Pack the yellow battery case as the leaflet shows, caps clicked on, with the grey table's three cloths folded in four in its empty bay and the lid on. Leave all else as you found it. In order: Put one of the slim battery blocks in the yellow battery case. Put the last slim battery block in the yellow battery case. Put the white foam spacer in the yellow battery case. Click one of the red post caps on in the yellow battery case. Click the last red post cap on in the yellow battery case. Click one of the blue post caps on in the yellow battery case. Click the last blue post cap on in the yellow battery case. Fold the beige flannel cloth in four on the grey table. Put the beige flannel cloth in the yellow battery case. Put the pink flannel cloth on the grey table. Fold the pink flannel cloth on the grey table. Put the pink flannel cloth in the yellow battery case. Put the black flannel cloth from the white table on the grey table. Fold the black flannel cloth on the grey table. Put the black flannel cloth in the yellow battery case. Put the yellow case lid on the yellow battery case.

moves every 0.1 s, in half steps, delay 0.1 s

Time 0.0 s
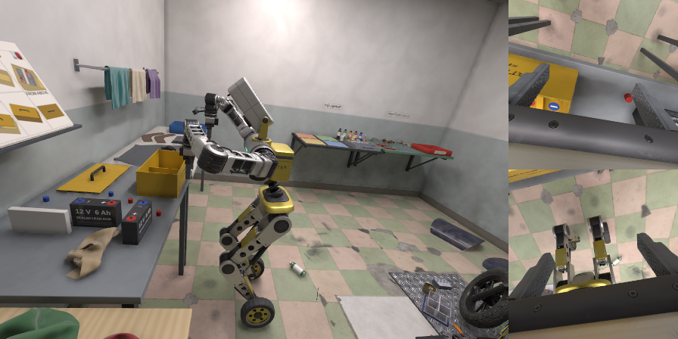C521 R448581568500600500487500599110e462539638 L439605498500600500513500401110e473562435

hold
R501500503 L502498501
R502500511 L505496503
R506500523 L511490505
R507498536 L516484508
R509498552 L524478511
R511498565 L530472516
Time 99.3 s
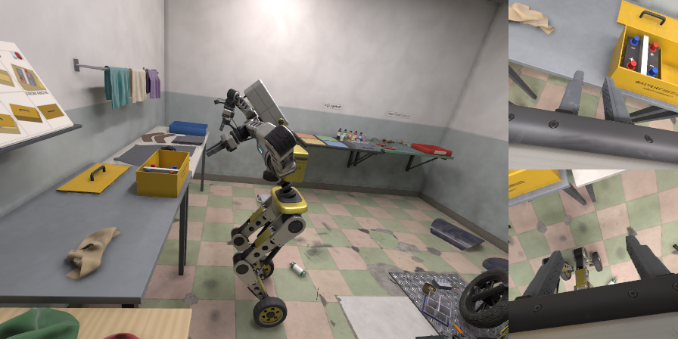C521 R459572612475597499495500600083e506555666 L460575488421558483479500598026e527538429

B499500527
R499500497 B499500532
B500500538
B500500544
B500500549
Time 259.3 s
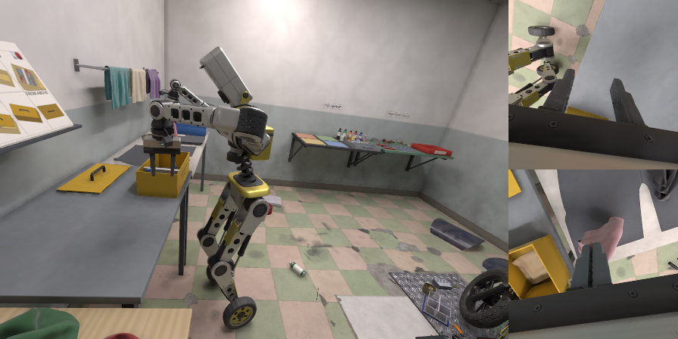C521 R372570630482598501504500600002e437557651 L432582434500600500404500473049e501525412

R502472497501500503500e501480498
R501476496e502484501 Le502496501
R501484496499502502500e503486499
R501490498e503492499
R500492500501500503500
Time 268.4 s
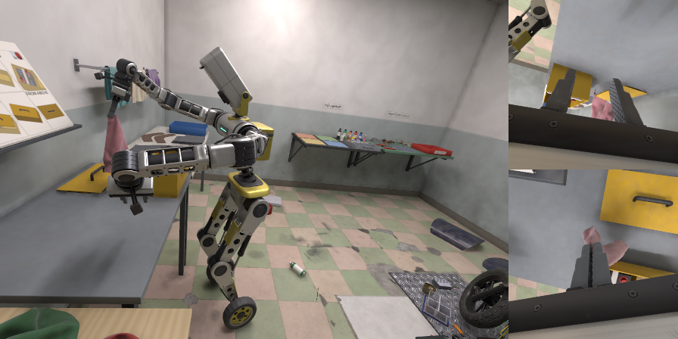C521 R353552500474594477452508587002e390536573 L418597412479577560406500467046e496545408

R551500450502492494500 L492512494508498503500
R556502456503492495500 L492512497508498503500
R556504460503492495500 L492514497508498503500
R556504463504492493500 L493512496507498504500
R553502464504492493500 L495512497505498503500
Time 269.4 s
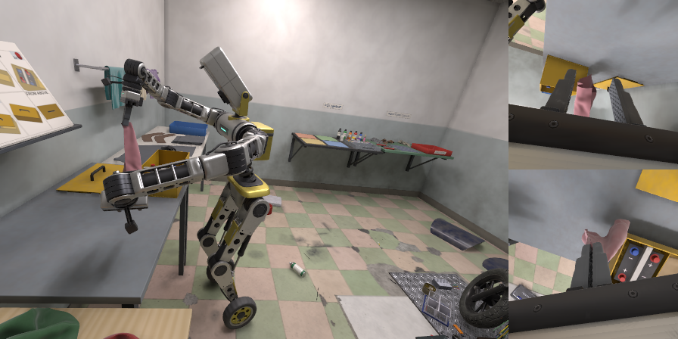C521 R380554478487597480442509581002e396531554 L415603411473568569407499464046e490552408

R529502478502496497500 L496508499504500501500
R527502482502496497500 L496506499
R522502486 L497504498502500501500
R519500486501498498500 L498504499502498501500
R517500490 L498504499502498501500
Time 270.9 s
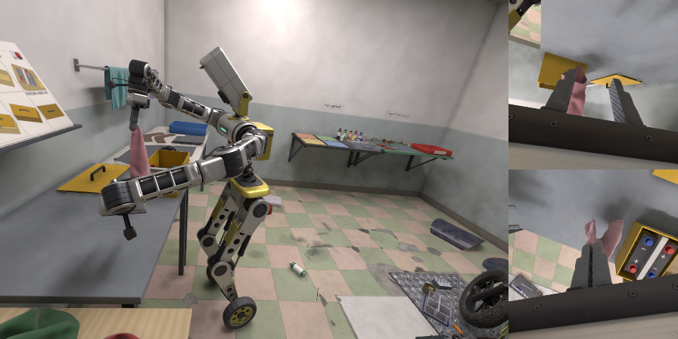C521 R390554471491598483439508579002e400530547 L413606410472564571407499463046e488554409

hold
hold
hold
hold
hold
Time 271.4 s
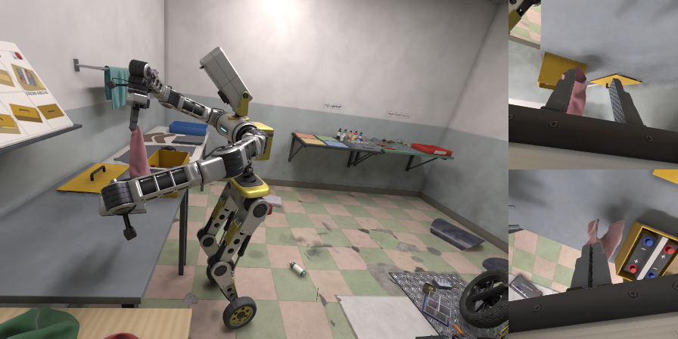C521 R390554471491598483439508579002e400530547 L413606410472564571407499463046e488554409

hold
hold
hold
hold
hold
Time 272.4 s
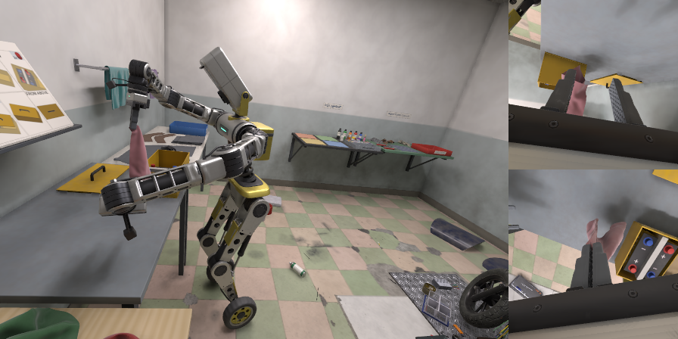C521 R390554471491598483439508579002e400530547 L413606410472564571407499463046e488554409

hold
hold
hold
hold
hold
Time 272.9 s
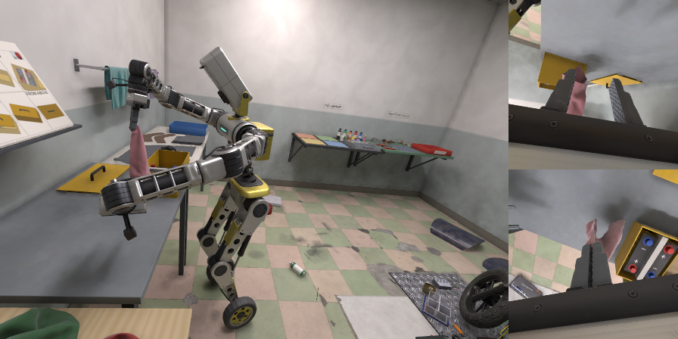C521 R390554471491598483439508579002e400530547 L413606410472564571407499463046e488554409

hold
hold
hold
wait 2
R500500500498502499500
R500500500498506499500
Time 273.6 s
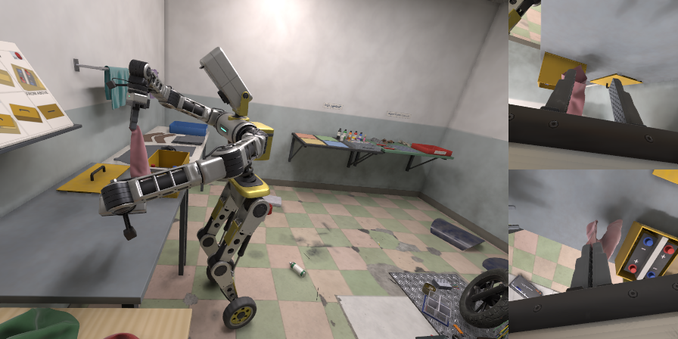C521 R390554471491598482439509579002e400530547 L413606410472564571407499463046e488554409

R500500500499510497500
R501500498499514497500
R501500498499516497500 L502500501
R500500500499520497500 L501500503
R502500501498524496500 L501500503500498500500
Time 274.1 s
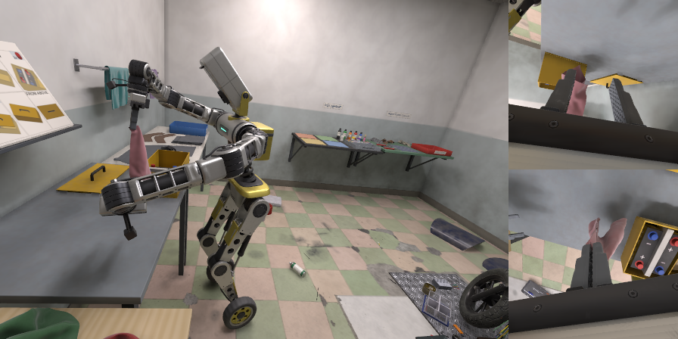C521 R390554471491598483449511586002e400530547 L413606410472564571407499463046e488554409

R502500501498526496500
R500500500496530495500 L502500501
R501500498497534493500 L501500503
R501500498497536493500 L501500503500498500500
R503498499497540493500 L501500503
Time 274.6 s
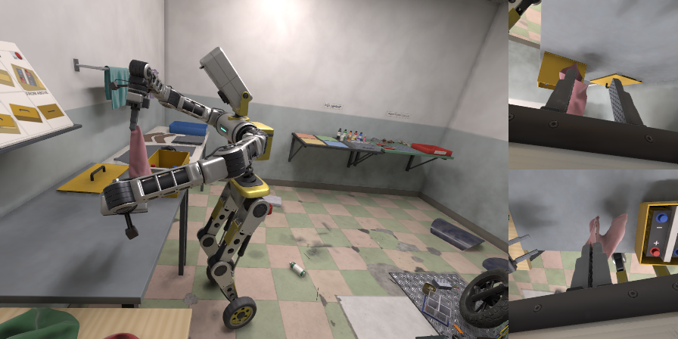C521 R391554471491598483477515596002e400529547 L413606411471564571407499462046e489554409

R502498501497542493500 L501500506
R500500500496544492500 L501500506500498500500
R501500498496546492500 L501500503
R503500499496546492500 L501500503
R503500499496546492500 L502500504500498500500
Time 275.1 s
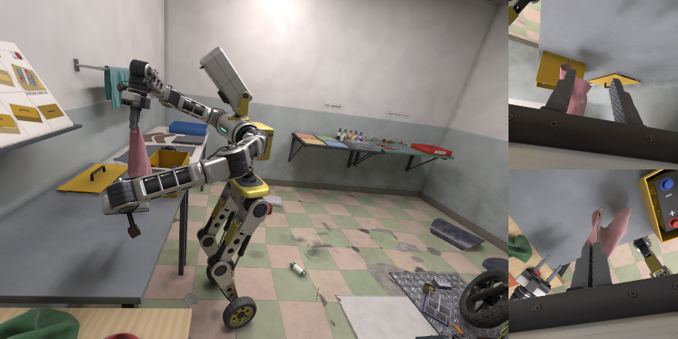C521 R391554471491598483519519596002e400529547 L414606412470564571408499461046e491554408

R500500500496546492500 L501500506
R500498500496546492500 L501500506
R503498499496546492500 L501500506500498500500
R503500499497546491500 L501500506
R503500499497546491500 L501502506
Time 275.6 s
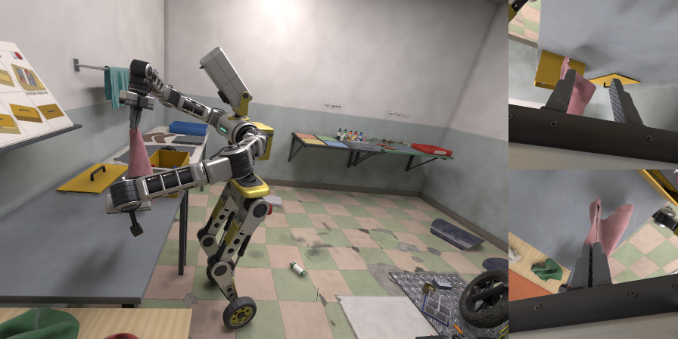C521 R392554471491598483560519577002e400528547 L414606414469564570409500460046e493553408

R500500500496546492500 L501502506500498500500
R501498498496546492500 L500502507
R503498499496546492500 L501500506
R503500499496546492500 L501500506500498500500
R502500501496546492500 L501500506
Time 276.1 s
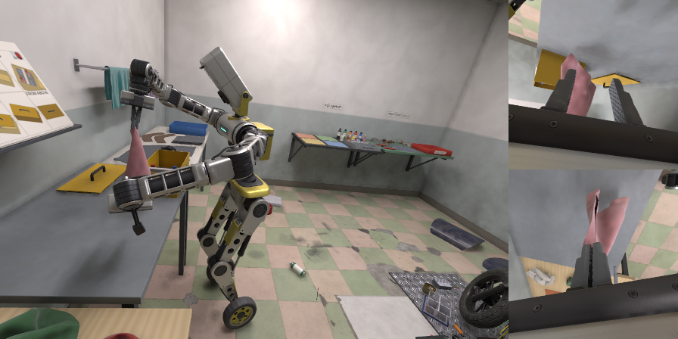C521 R392554471491598483589516543002e401528546 L414606415468564570409500458046e495553407

R502500501496546492500 L501502506
R501500498496546492500 L500502507500498500500
R501500498497546491500 L500502507
R503500499497546491500 L501500506
R502500501497546493500 L501500506500498500500
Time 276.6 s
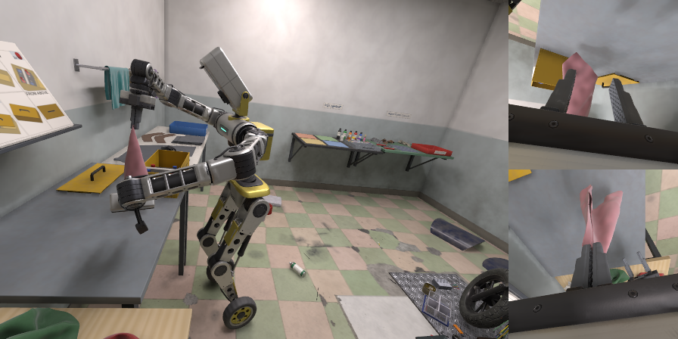C521 R393554471492598483600508499002e401527547 L414606417467564569410499457046e497553407

R500500500497546493500 L499500504
R503500499496546492500 L499502504
R503500499496544492500 L498502506
R500500500496542492500 L501500506501498498500
R500500500497538493500 L501500506
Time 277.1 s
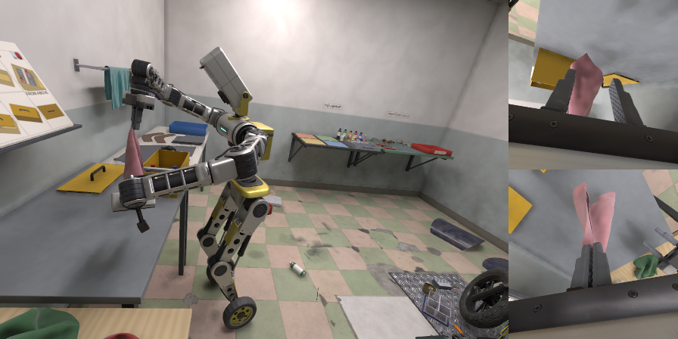C521 R393554471491598483592502460002e401527547 L414607418466564569410499456046e498553407

R502500501496534495500 L499500504500498500500
R503498499496530495500 L499500504
R500498500498528496500 L501500503
R501500498498526496500 L501502503
R501500498498520496500
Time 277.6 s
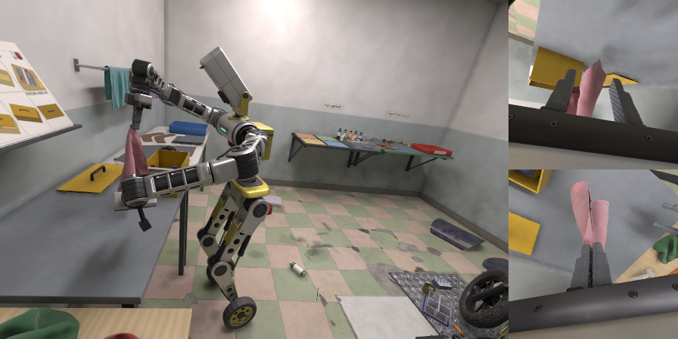C521 R393554471491598483572495431002e401526547 L414607420465564568411500455046e499553407

R500500500499516497500 L501500503
R500500500499514497500
R500500500499512497500 L499500502500498500500
hold
R502500501500504500500
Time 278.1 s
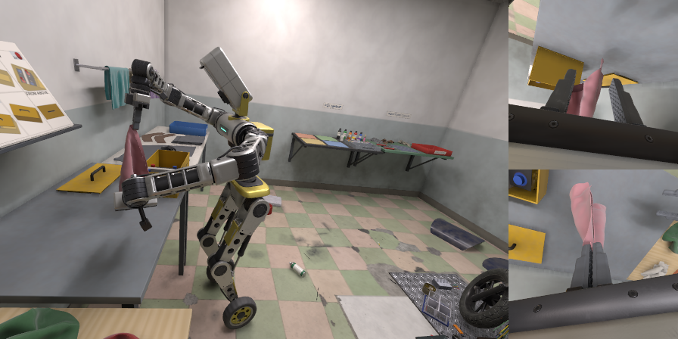C521 R393554470491598483562492422002e401526547 L414607420465564568411500454046e499553407

hold
R500500500
hold
hold
hold
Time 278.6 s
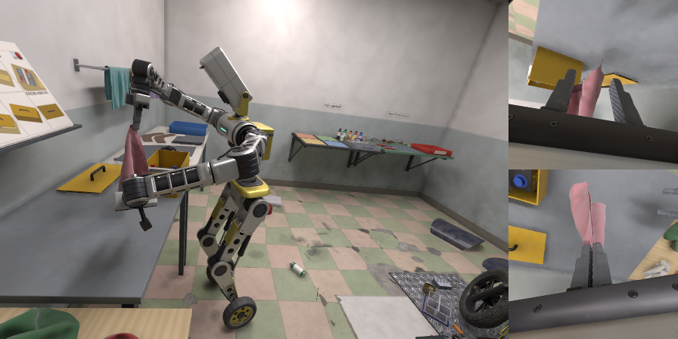C521 R393554471491598484561492421002e401526547 L414607420465564568411500454046e499553407

hold
hold
hold
hold
hold
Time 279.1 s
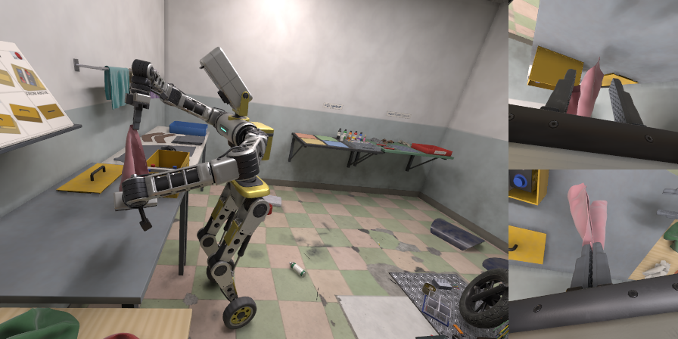C521 R393554470491598484561492421002e401526547 L414607420465564568411500454046e499553407

hold
hold
hold
hold
L502500504
L502498508502500501497
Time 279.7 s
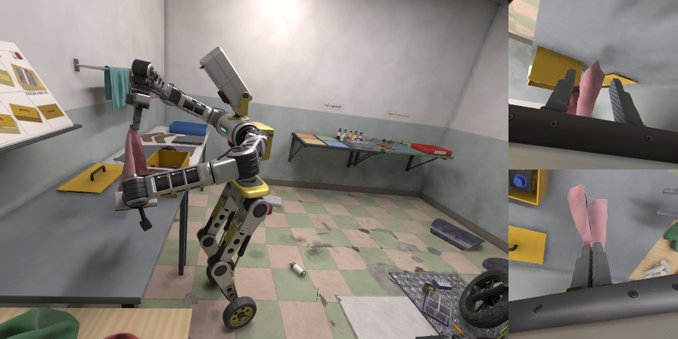C521 R393554470491598484561492421002e401526547 L414607420465564568411500454046e499553407

L503498514503498502500
L504498522503498502500
L507496529503496502500
L507494536505496503500
L509494544507494504500
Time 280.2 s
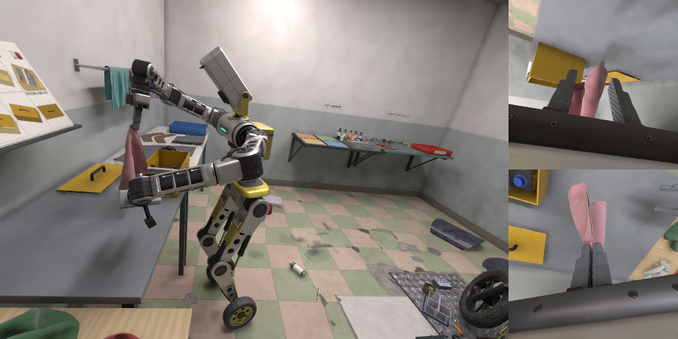C521 R393554470491598484561492421002e401526547 L415606425462562569412500452043e503553406

L511492551508494506500
L513492557510494507500
L512492561510492507497
L513492564511492505500
L510492564511492505500e524500500
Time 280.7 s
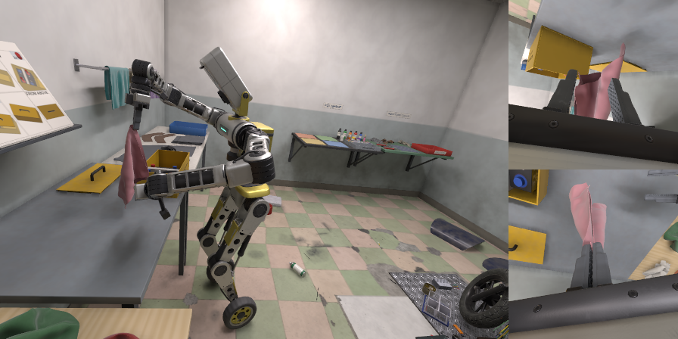C521 R393554470491598484561492421002e401526547 L418604440455554571415499447039e512554406

L502496562512492508500e513502499
L493498558512492508500e502506501
L483502551512492508500e488510499
L474502545510492507497
L474506538508494506500
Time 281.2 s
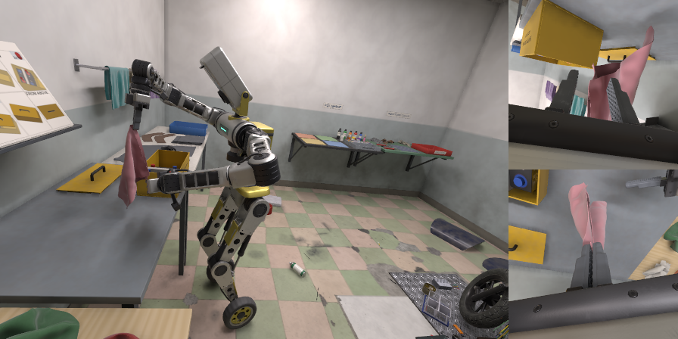C521 R393554470491598484561492421002e401526547 L418603456446543572420500440040e514555406

L476506532507494507500
L479504524507494507500
L485502519505496503500
L489502512503498502500
L493502507
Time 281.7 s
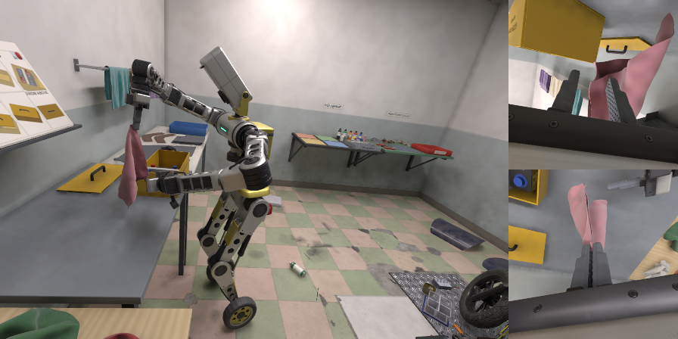C521 R393554470491598484561492421002e401526547 L412604464440536572423500436037e509559406

hold
hold
hold
hold
hold
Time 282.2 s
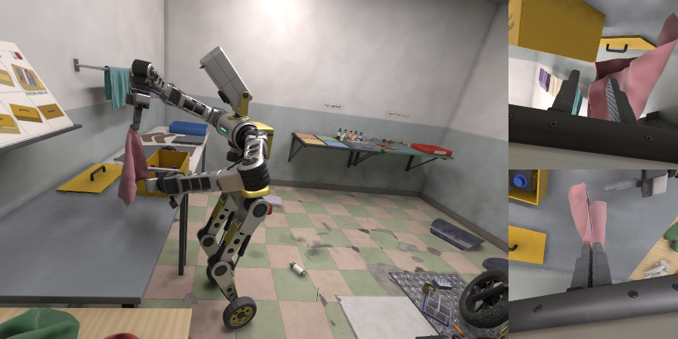C521 R393554470491598484561492421002e401526547 L411605466439534572423500436037e508560406

hold
L501500498
hold
hold
hold
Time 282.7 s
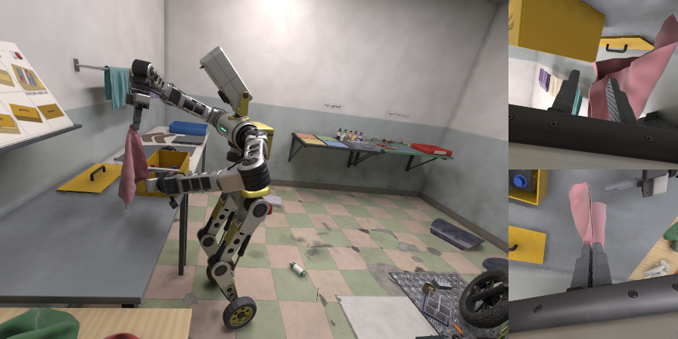C521 R393554470491598484561492421002e401526547 L411605466439534572424500436037e508560406

L499500502
L497500505
L494502508
L491504511
L488506514
L485508519
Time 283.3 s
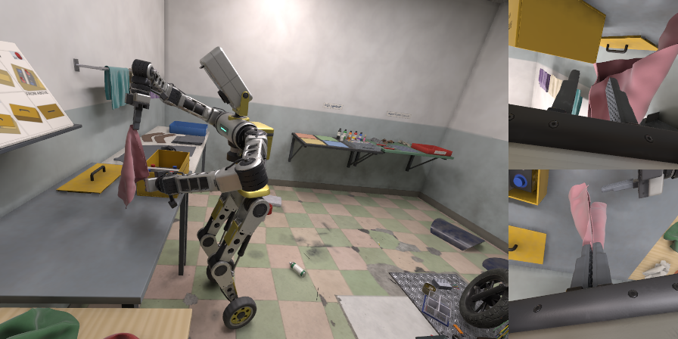C521 R393554470491598484561492421002e401526547 L409605468439534572424500436037e506560406

L483510522
L482510524
L482508524
L480508523
L481506521
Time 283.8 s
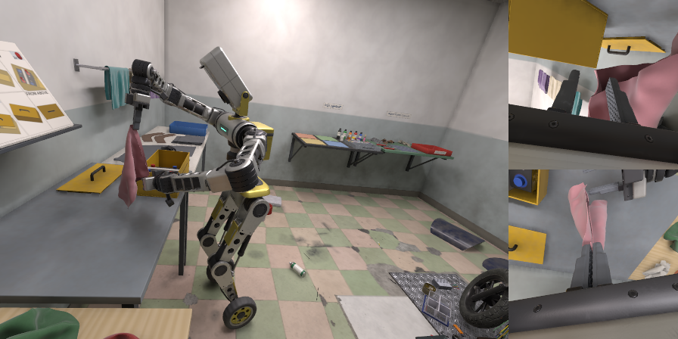C521 R393554470491598484561492421002e401526547 L404608474440534572423500436037e499562407

L484504520
L487502515
L489502512
L492502509
hold
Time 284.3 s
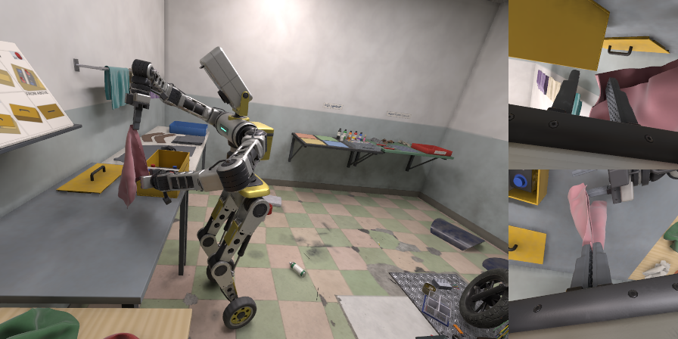C521 R393554470491598484561492421002e401526547 L400609479440534572423500436037e493563408

L499500502
L500500500500498500487
hold
hold
hold
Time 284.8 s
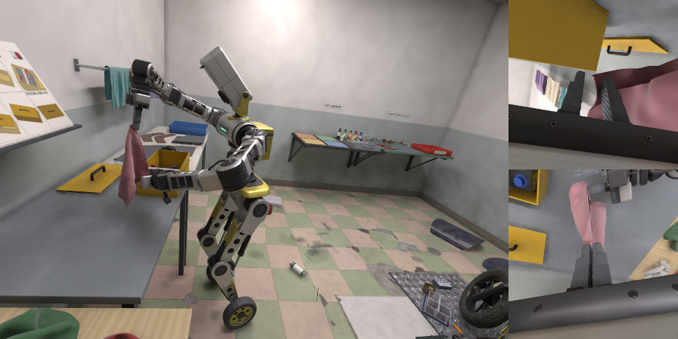C521 R393554470491598484561492421002e401526547 L400609479439535571424500435024e493563408

L500500500500502500488
hold
L499500502
hold
L500500500500498500494
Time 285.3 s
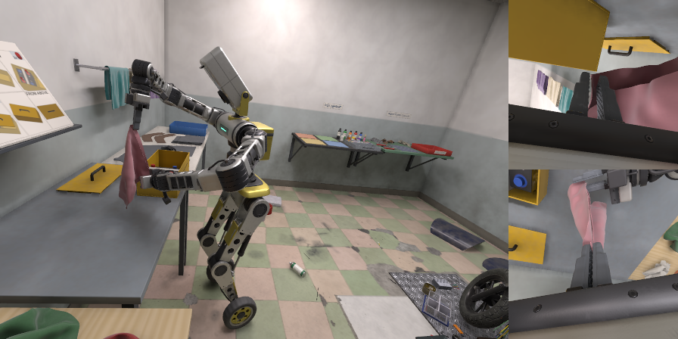C521 R393554470491598484561492421002e401526547 L400609479440534572424500436012e493563408

L500500500500498500494
hold
hold
hold
hold
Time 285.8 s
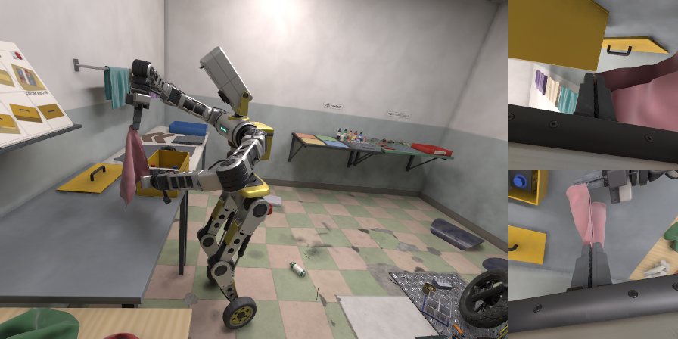C521 R393554470491598484561492421002e401526547 L400609479439535571424500435002e493563408

hold
hold
hold
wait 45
L501500498
L502498497500502500500
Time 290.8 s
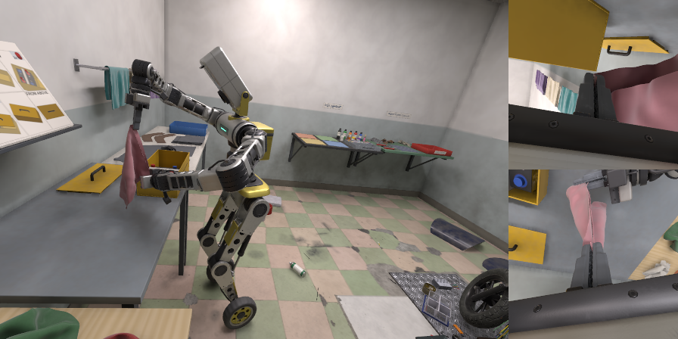C521 R393554470491598484561492421002e401526547 L400609479439535571424500435002e493563408

L504496493498502499500
R502502501500502500500 L507496490497500498500
L509494487497500498500
R502502501498504499500 L511490483495502497500
R503502502499504497500 L513490480494502494500
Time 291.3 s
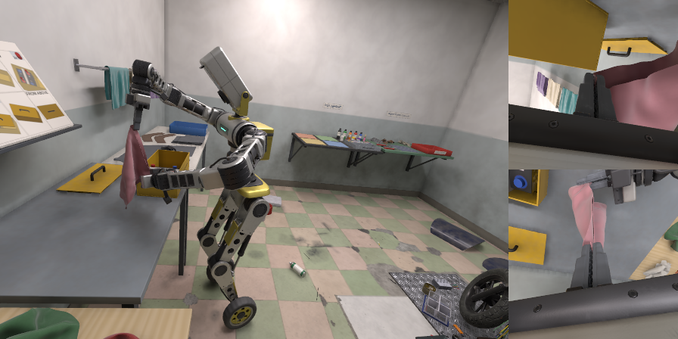C521 R394554471491598484560492421002e401526547 L401608477440536571424500435002e494561408

R505502503501504498500 L515488478494502494500
R505502503 L517486475492502494500
R505502503500504500500 L519484472490504493500
R505504503501506498500 L521482468489504491500
R506506502501506498500 L522480464488504489500
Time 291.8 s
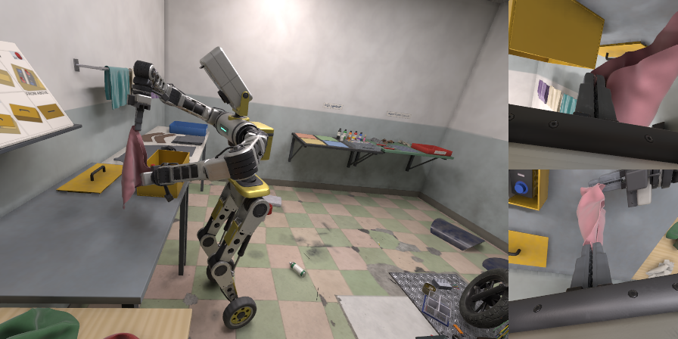C521 R395555471491598484558492419002e400526548 L405605471443544570422499437002e498552407

R509506501501506498500 L520478463487506491500
R509506504501508498500 L520476460483508489500
R511508505502510497500 L520474460482510488500
R514508504502510497500 L517472461479510488500e508470506
R515508503501510498500 L514472461477510487500e505482503
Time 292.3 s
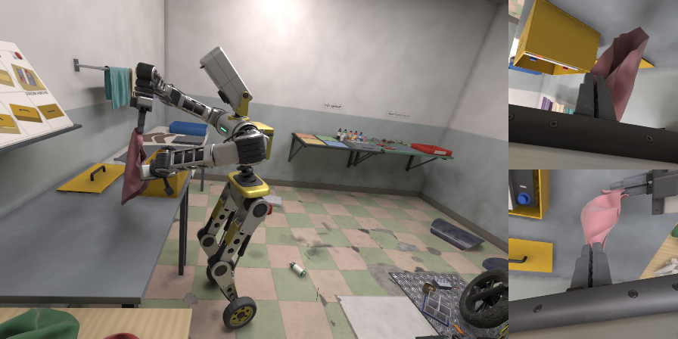C521 R397556472492599486551492414002e400527548 L412598459453560565418499443002e503541407

R514508504501510498500 L514472461476512486500e498486503
R514510504499510497500 L513472458476512486500e495484504
R514510504501510496500 L513470458478512485500e492484504
R514508504502510497500 L515470460478512485500
R516510506502510497500 L515470460477512487500
